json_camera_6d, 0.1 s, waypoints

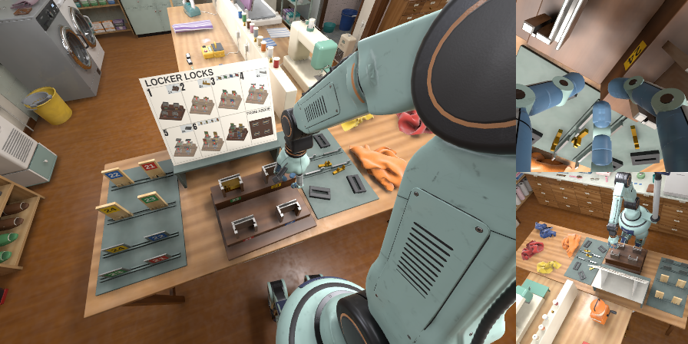R 108 22 655, 3 55 84, -40 -76 51, 22, tips 0 -27 147, 13 8 147, -13 8 147. Base. Camera 715, 0 -56 -83
{"arm": {"position": [0.108, 0.022, 0.655], "rotation": [-0.914, 0.355, -0.197, -0.404, -0.757, 0.513], "gripper": 0.022, "thumb": [0.000, -0.027, 0.147], "index": [0.013, 0.008, 0.147], "middle": [-0.013, 0.008, 0.147]}, "base": [0.000, 0.000, 0.000]}

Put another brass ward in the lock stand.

{"arm": {"position": [0.173, 0.008, 0.688], "rotation": [-0.910, 0.364, -0.197, -0.412, -0.754, 0.512], "gripper": 0.023, "thumb": [0.000, -0.027, 0.148], "index": [0.014, 0.008, 0.147], "middle": [-0.014, 0.008, 0.147]}, "base": [0.000, 0.000, 0.000]}
